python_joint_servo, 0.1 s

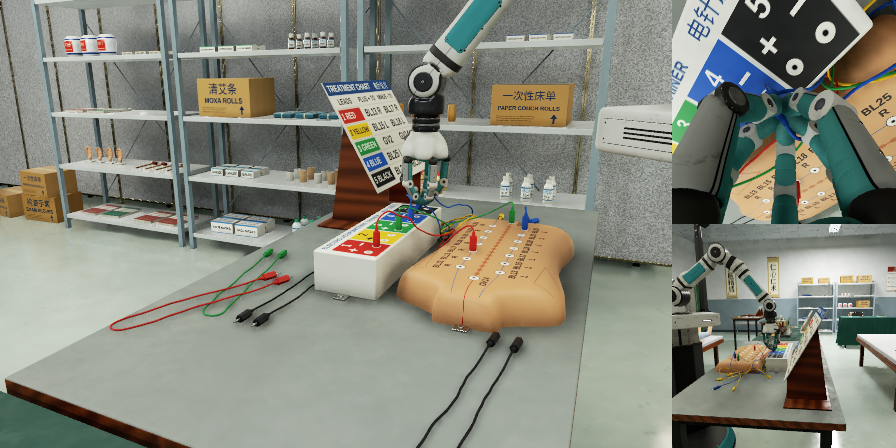R joints -49 43 98 0 39 -162, 426 422 120, 0 0 -100, -86 -50 0, 4, tips 0 -14 144, 9 -6 146, 6 5 145, -3 8 144, -12 -2 145. Torso joints 767. Base. Camera -628 981 395, 91 -31 -27, -32 -95 -1
arm.servo_j([-0.854, 0.756, 1.705, 0.007, 0.676, -2.821])
arm.gripper.move(0.004)
arm.move_thumb(0.000, -0.014, 0.144)
arm.move_index(0.009, -0.006, 0.146)
arm.move_middle(0.006, 0.005, 0.145)
arm.move_ring(-0.003, 0.008, 0.144)
arm.move_little(-0.012, -0.002, 0.145)
torso.move(0.767)
base.move(0.000, 0.000, 0.000)

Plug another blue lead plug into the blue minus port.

arm.servo_j([-0.865, 0.732, 1.744, 0.007, 0.662, -2.811])
arm.gripper.move(0.008)
arm.move_thumb(0.000, 0.001, 0.135)
arm.move_index(-0.016, 0.005, 0.125)
arm.move_middle(-0.010, -0.014, 0.126)
arm.move_ring(0.009, -0.013, 0.126)
arm.move_little(0.014, 0.004, 0.127)
